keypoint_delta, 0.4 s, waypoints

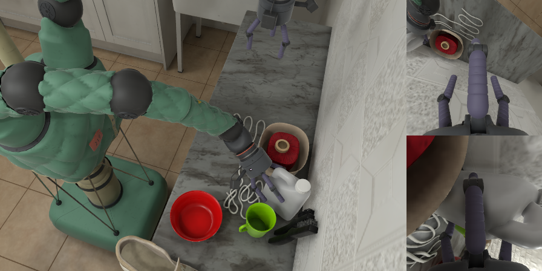R 224 867 361, 60 50 -63, 66 -75 3, 92. L 174 577 670, 0 100 0, -60 0 80, 86. Camera 942, 0 84 55, 100 0 0

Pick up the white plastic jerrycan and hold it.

R500500501524472500473531497 L500500500
